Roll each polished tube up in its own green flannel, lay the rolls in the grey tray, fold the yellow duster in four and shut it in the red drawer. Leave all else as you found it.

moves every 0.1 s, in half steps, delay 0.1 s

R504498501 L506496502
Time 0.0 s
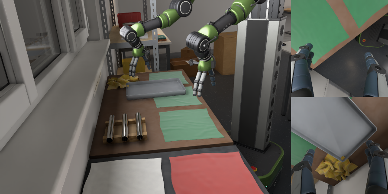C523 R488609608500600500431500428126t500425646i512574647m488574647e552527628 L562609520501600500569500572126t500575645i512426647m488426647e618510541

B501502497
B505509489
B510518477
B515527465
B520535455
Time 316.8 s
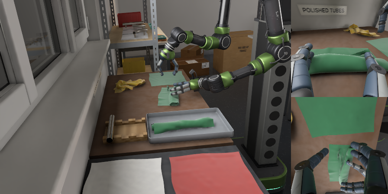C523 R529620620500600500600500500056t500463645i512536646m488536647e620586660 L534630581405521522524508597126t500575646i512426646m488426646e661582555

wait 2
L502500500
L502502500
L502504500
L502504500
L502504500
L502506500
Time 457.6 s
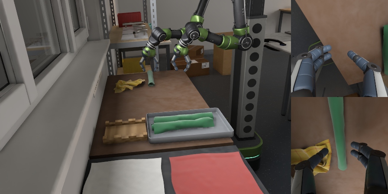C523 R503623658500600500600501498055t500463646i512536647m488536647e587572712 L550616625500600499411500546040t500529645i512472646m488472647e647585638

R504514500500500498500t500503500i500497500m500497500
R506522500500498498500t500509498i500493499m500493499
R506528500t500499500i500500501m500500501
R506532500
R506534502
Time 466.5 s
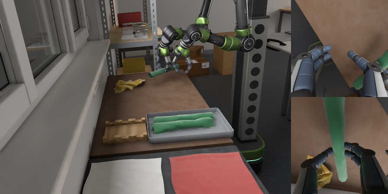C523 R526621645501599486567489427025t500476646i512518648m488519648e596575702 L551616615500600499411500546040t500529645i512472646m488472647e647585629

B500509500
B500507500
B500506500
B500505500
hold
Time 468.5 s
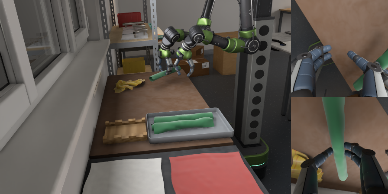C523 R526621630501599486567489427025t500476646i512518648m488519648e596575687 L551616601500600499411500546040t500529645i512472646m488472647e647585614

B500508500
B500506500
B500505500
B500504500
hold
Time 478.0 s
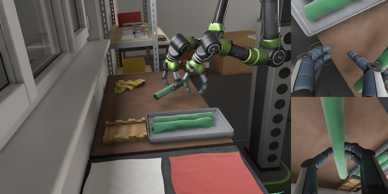C523 R528621563501599486567489427025t500476646i512518648m488519648e598575620 L553616534500600499411500546040t500529645i512472646m488472647e649585547

B500510500
B500509501
B500509501
B500508500
B500506499
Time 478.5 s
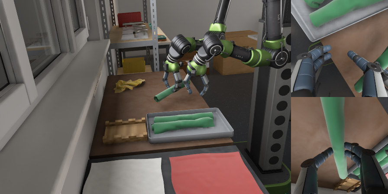C523 R528621558501599486568489427025t500476646i512518648m488519648e598575615 L553616529500600499411500546040t500529645i512472646m488472647e649585542

B500504500
B500503500
hold
B500501500
B500502500
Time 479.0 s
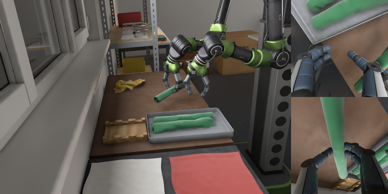C523 R528621556501599486567489427025t500476646i512518648m488519648e598575614 L553616527500600499411500546040t500529645i512472646m488472647e650585541

B500504500
B500505500
B500507500
B500508500
B500509500
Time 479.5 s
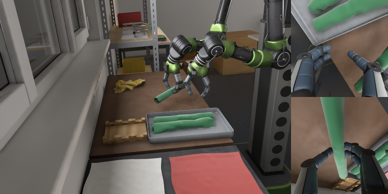C523 R528621554501599486567489427025t500476646i512518648m488519648e598575611 L553616525500600499411500546040t500529645i512472646m488472647e650585538

B500509500
B500510500
B500511500
B500511500
B500510500
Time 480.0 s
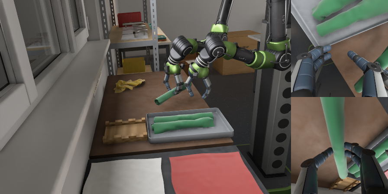C523 R529621549501599486567489427025t500476646i512518648m488519648e598575606 L554616519500600499411500546040t500529645i512472646m488472647e650585533

B500509500
B500509500
B500508500
B500507500
B500506501
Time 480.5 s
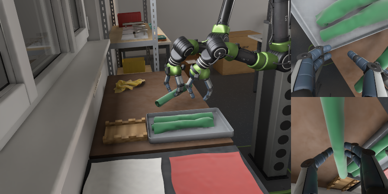C523 R529621544501599486567489427025t500476646i512518648m488519648e599575601 L554616515500600499411500546040t500529645i512472646m488472647e650585528

hold
B500502500
hold
hold
B500501500
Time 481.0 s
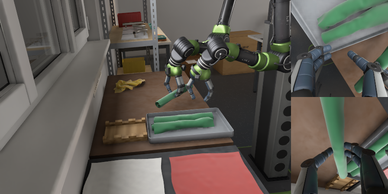C523 R529621542501599486568489427025t500476646i512518648m488519648e599575600 L554616513500600499411500546040t500529645i512472646m488472647e650585527

hold
B500502500
B500503500
B500504500
B500504500
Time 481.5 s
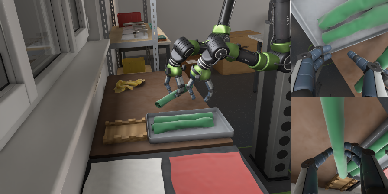C523 R529621541501599486568489427025t500476646i512518648m488519648e599575599 L554616512500600499411500546040t500529645i512472646m488472647e650585526

B500504500
B500505500
B500505500
B500506500
B500507500
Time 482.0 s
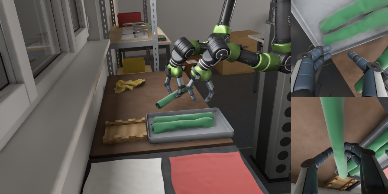C523 R529621539501599486568489427025t500476646i512518648m488519648e599575596 L554616509500600499411500546040t500529645i512472646m488472647e650585523

B500507500
B500507500
B500508500
B500509500
B500509500
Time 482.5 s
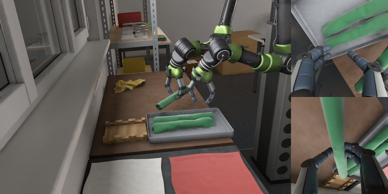C523 R529621535501599486568489427025t500476646i512518648m488519648e599575592 L554616506500600499411500546040t500529645i512472646m488472647e650585519

B500509500
B500510500
B500511500
B500511500
B500511500
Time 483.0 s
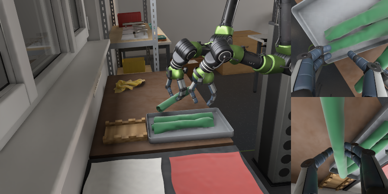C523 R529621530501599486568489427025t500476646i512518648m488519648e599575587 L554616500500600499411500546040t500529645i512472646m488472647e650585514

B500512500
B500513500
B500513501
B500513501
B500513500
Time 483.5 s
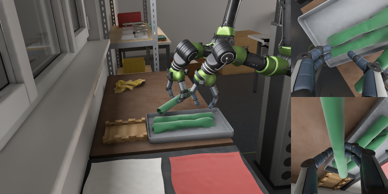C523 R529621523501599486568489427025t500476646i512518648m488519648e599575580 L554616494500600499411500546040t500529645i512472646m488472647e651585507

B500514500
B500514500
B500515500
B500515500
B500516500
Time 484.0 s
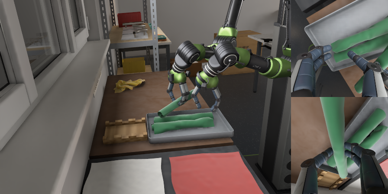C523 R530621515501599486568489427025t500476646i512518648m488519648e599575572 L555616486500600499411500546040t500529645i512472646m488472647e651585500

B501516500
B501516500
B500516500
B499516500
B500517500
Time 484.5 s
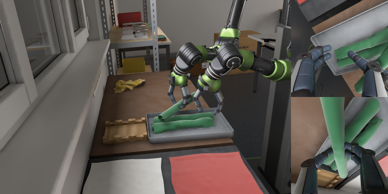C523 R530621506501599486568489427025t500476646i512518648m488519648e600575564 L555616477500600499411500546040t500529645i512472646m488472647e651585491

B500517500
B500517500
B500517500
B500518500
B500518500
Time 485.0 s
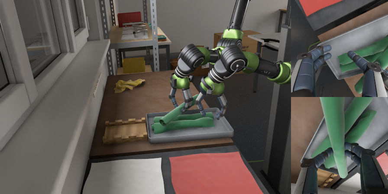C523 R530621498501599486568489427025t500476646i512518648m488519648e600575555 L555616469500600499411500546040t500529645i512472646m488472647e651585482

B500518500
B500518500
B500518500
B500518501
B500518501
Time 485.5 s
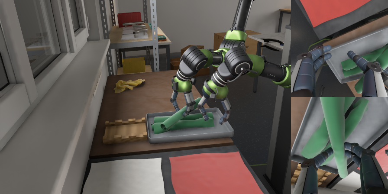C523 R531621488501599486568489427025t500476646i512518648m488519648e600575545 L556616459500600499411500546040t500529645i512472646m488472647e652585472

B500518500
B500519500
B500519500
B500519500
B500518500
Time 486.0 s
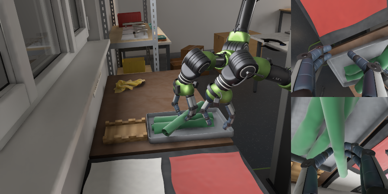C523 R531621478501599486568489427025t500476646i512518648m488519648e601575535 L556616449500600499411500546040t500529645i512472646m488472647e652585463

B500518500
B500518500
B500519500
B500519500
B500518500
